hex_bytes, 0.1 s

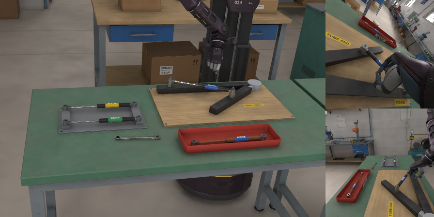R 293 745 1717, 0 100 1, -18 1 -98, 3, tips 14 27 90, 15 49 91, 5 38 53, -8 35 48, -18 35 43. Base. Camera 843, 3 48 88, 100 -6 0

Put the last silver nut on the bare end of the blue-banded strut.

8708AD80D8057FF669FFF800800800800800800800800800800800800800800800800800800
